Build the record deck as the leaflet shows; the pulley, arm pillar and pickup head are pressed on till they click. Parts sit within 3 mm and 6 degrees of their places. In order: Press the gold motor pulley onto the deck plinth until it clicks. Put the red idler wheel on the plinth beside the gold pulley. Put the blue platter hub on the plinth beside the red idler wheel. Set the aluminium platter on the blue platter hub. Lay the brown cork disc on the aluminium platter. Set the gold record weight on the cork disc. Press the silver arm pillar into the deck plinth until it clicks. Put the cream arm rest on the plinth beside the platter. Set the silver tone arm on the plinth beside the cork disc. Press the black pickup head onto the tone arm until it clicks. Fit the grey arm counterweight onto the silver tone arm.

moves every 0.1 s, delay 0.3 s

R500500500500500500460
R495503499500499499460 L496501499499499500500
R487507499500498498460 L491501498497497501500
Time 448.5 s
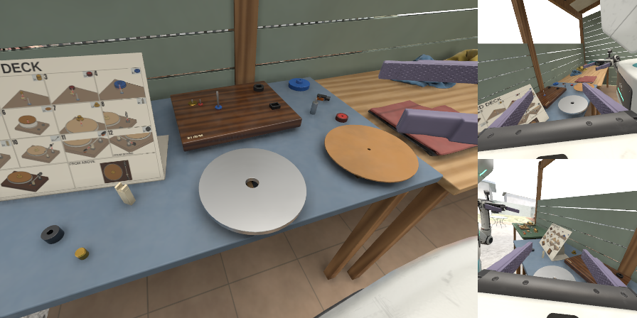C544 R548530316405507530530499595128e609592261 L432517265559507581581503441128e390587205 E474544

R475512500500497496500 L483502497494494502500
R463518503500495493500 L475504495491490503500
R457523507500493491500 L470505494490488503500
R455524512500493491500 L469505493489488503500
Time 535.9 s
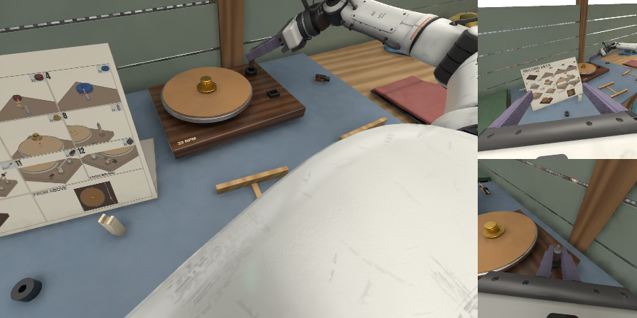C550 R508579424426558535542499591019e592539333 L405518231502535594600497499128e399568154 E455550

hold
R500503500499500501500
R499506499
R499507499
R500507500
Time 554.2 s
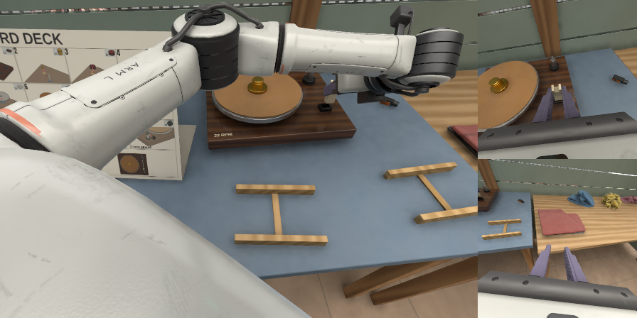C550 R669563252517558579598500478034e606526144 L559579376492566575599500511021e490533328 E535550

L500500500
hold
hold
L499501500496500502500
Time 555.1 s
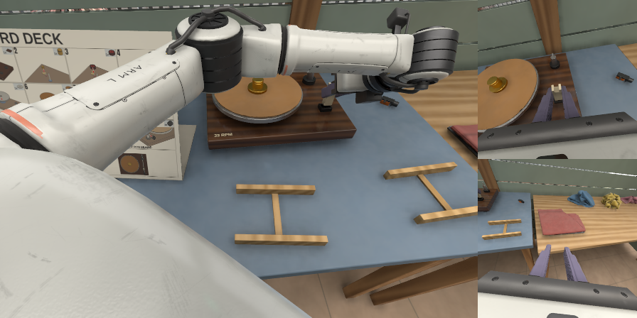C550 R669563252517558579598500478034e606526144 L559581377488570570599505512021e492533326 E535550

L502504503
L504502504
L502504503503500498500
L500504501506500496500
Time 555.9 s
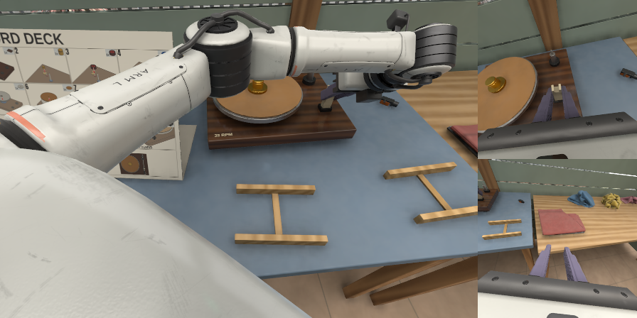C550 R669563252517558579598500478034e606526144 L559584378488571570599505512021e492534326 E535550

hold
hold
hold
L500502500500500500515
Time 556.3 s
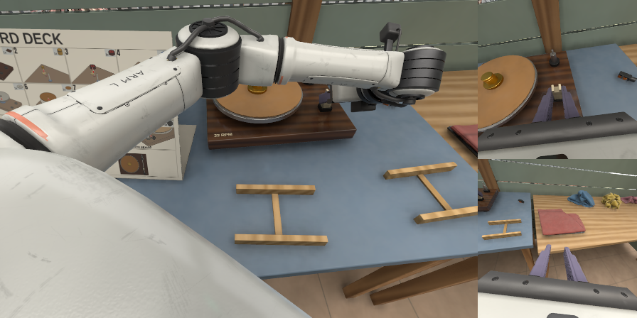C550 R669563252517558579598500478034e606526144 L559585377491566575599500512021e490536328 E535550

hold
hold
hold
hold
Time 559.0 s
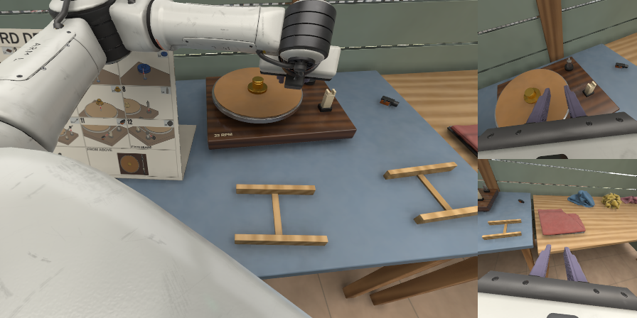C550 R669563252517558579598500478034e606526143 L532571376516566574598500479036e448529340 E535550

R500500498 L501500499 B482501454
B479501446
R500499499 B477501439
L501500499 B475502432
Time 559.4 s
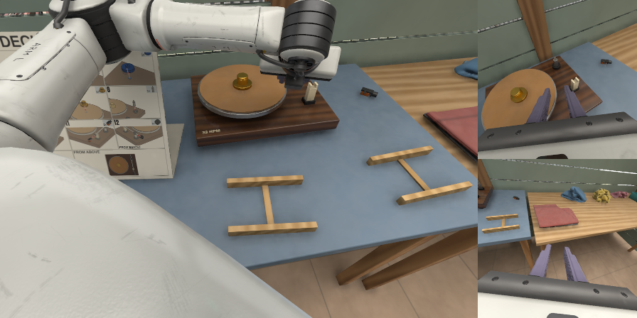C550 R669563252517558579598500478034e606526143 L532571375517566574598500478036e447529340 E535550

R500500499 B472502427
B471502424
B470502422
B470502422
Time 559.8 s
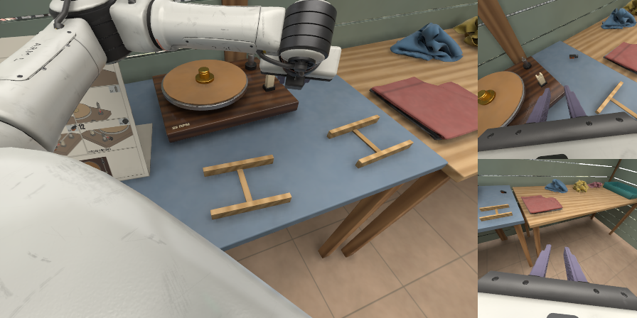C550 R669563251517558579598500478034e605525143 L533571375516566573598500478036e448529340 E535550

B471502423
B472502426
B474502430
B476502436
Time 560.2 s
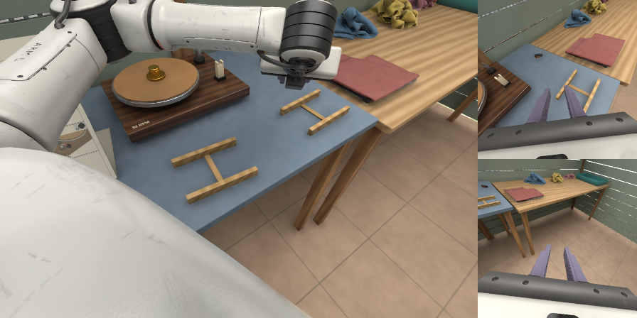C550 R669563251517558579598500478034e605525143 L533571375516566574598500478036e448529340 E535550

R500500501 B478502442
B481501450
R500500501 L499500501 B485500459
B489500470
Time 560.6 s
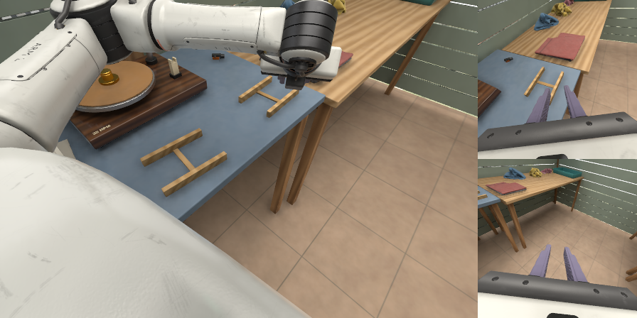C550 R669563251517558580598500478034e606525143 L533571375516566574598500478036e448529340 E535550

R500501502 B492500480
B496500490
R500500502 L499500501 B495500498
L499501501 B486500501
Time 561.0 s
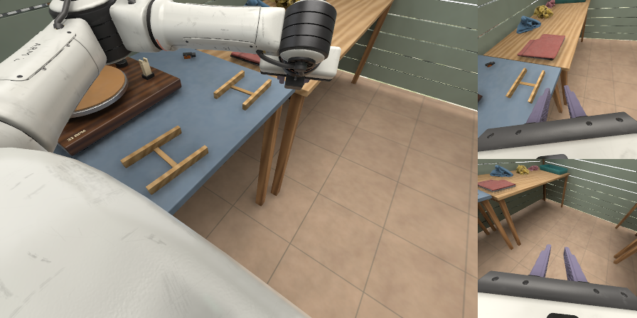C550 R669563252517558579598500478034e606526143 L532570375516566574598500478036e448529340 E535550

B473500501
B460500500
B450500500
B443500500
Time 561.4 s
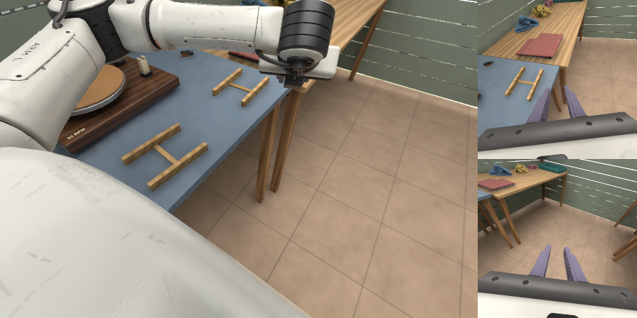C550 R669563252517558579598500479034e606526143 L532571376516566573598500478036e447529339 E535550

B439500500
B437500500
B439500500
B444500500
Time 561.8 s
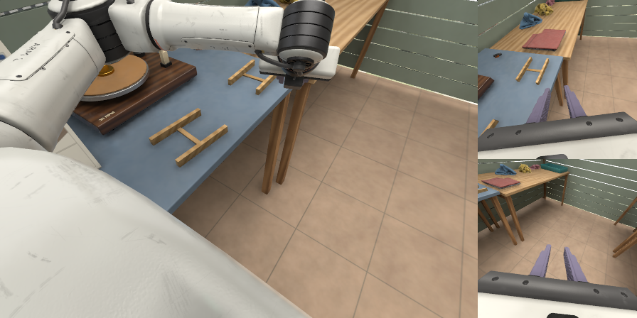C550 R669563252517558579598500478034e606526144 L532571376517566574598500478036e447529340 E535550

B451500501
B461500501
B472500500
B485500500
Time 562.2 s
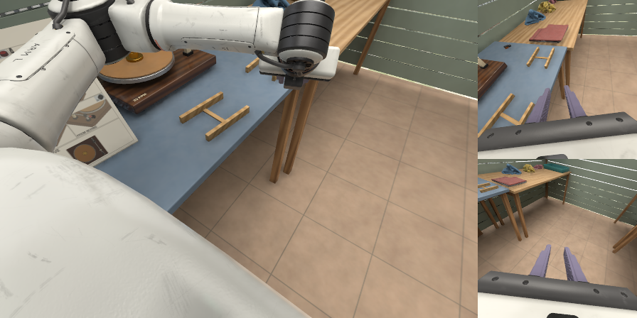C550 R669563252518558579598500478034e606526144 L532570376517565574598500478036e447529340 E535550

B496500503
B501500512
R500501501 B501500526
R499500501 L498499500 B500500541
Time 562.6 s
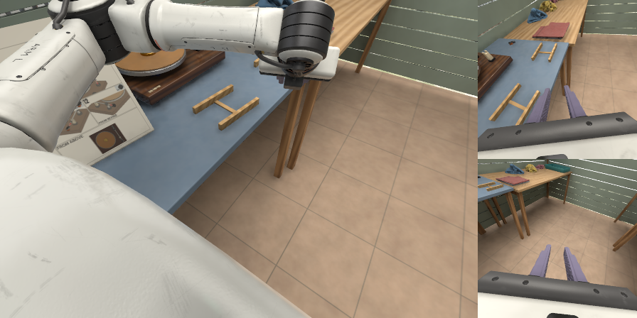C550 R669563252518558579598500478034e606526144 L532570376517565574598500478036e447529340 E535550

L498499500500499500500 B499500553
R499500502 B499500562
L500501500 B500500568
B500500571
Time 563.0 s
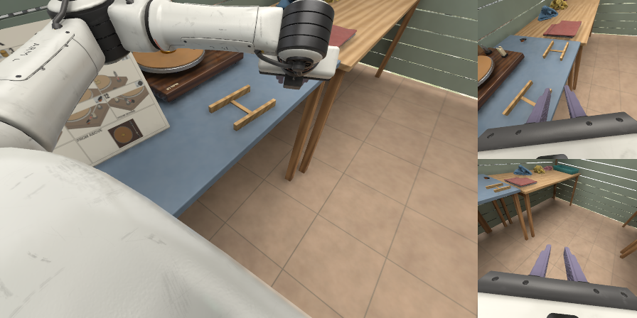C550 R669563252517558579598500479034e606526144 L532570376516566574598500479036e447529340 E535550

L499500500 B500500571
B500500568
B500500562
B500500552
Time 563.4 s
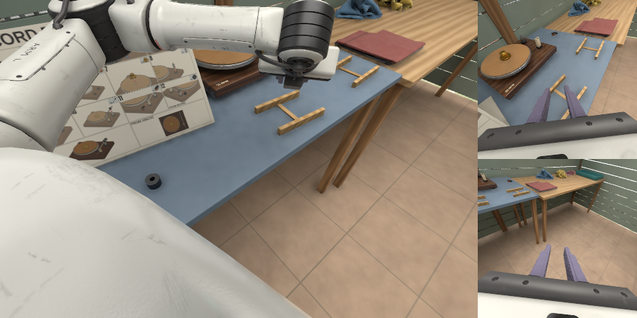C550 R669563253517558579598500479034e606526144 L531571376516566574598500479036e447529340 E535550

L501500500 B500500540
R501500499 B500500527
R501500498 B500500512
L502500499
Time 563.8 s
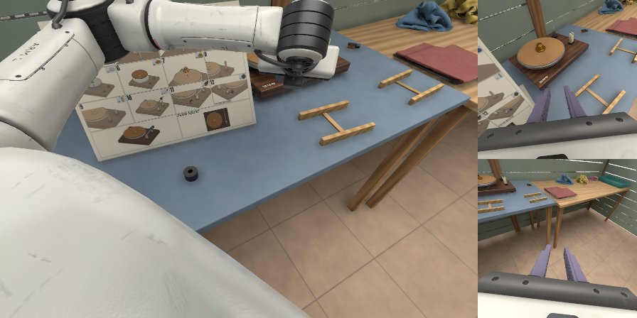C550 R669563252517559579598500478034e606526144 L532570376516566574598500479036e447529340 E535550

R500500498
hold
hold
R500500500 L494493501500503500500
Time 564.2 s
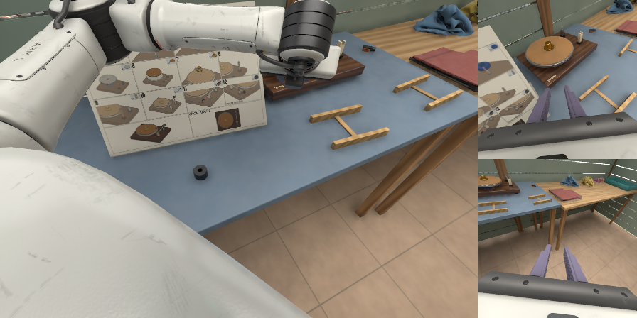C550 R669563252517558579598500478034e606526144 L532570375516566574598500479036e448529340 E535550

L488485502501506500500
L479475504502510500500
L472467506502513501522
L467463507502515500500
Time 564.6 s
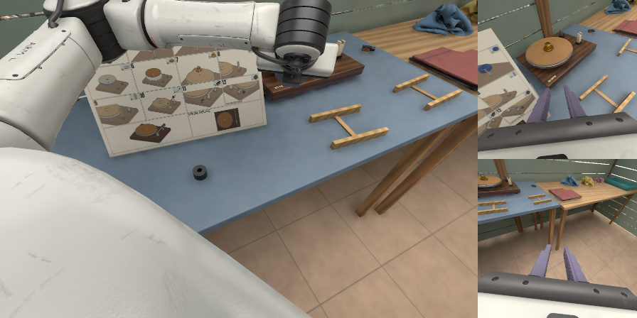C550 R669563252517558579598500478034e606526143 L530567376519565573597500475036e443528340 E535550

L466462507502516500500
L465463508502516500500
L464464510502515500500
L463465511501515500500
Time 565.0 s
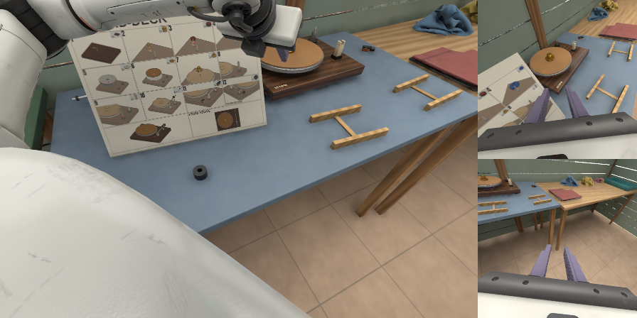C550 R669563252517558579598500478034e606526143 L516552379535563570589501454058e419526334 E535550

L462467512500516500500
L460469514500516500500
L459472515500515500500
L459476516499515500500
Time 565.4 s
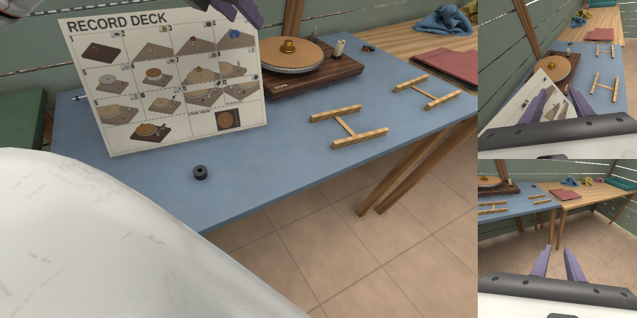C550 R669563252517558579598500478034e606526143 L500536383551562560576502435058e400527323 E535550

L458480518498514499500
L456486520498513499500
L454491521497513499500
L454498522497511499500
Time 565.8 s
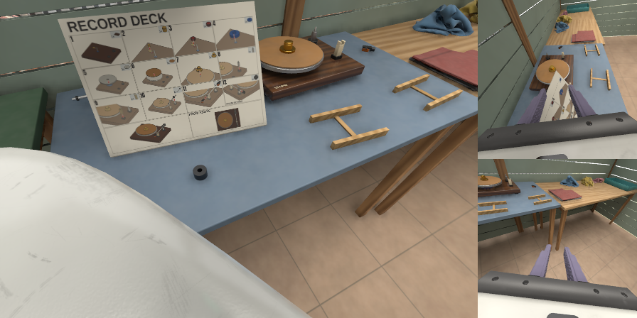C550 R669563252517558579598500478034e606526143 L481525390564562546559499419058e394528318 E535550

L455504524497509499500e511492509
L455513524497507500500e512491509
L455520522497505500500
L457528520498502500500
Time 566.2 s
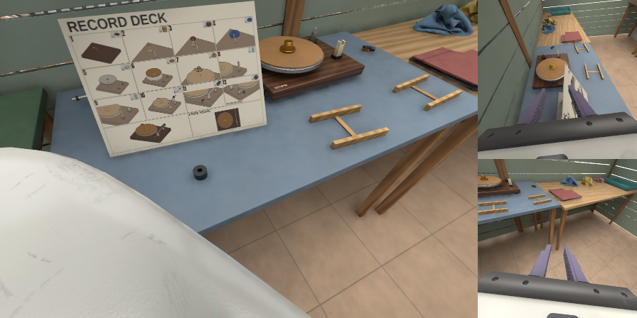C550 R669563252517558579598500478034e606526143 L461524400572562531544493410058e397526320 E535550

L460534517498500500500
L463539514
L466542512499498502500
L468545509500496502500
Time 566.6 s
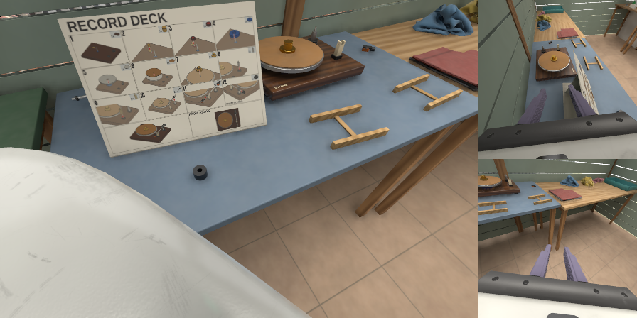C550 R669563252517558579598500478034e606526143 L442535408575562524539489408058e402524324 E535550

L470547507501495502500
L470547504502495503500
L473548502502495503500
L475548500503494503500
